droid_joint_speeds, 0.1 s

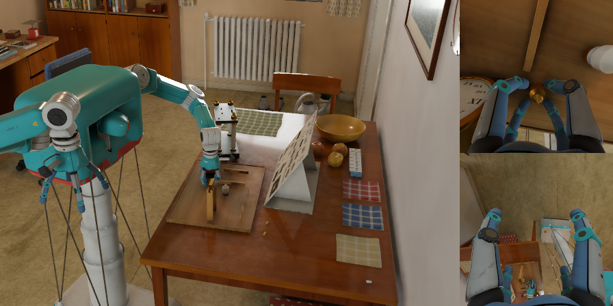R joints 87 101 -59 100 112 -110 -115, 360 -483 1209, -1 0 -100, -76 65 1, 126, tips 0 -73 123, 72 0 123, 0 72 123, -72 0 123. L joints 26 58 -49 114 -124 84 35, 347 314 780, -1 0 -100, 95 -30 -1, 37, tips 0 25 124, 25 0 123, 0 -25 123, -25 0 123. Torso joints 478. Base. Camera 1064 -1227 1847, -33 81 -48, 92 39 2

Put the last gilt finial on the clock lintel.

[0.00, 0.00, 0.00, 0.00, 0.00, 0.00, 0.01, 0.00, 0.000, 0.000, 0.000, 0.000, 0.000, 0.000, 0.000, 0.000, 0.000, 0.000, 0.000, 0.000, -0.01, -0.01, -0.01, -0.01, -0.01, -0.01, 0.00, 0.71, 0.000, 0.000, 0.000, 0.000, 0.000, 0.000, 0.000, 0.000, 0.000, 0.000, 0.000, 0.000, 0.000, 0.000, 0.000, 0.00]
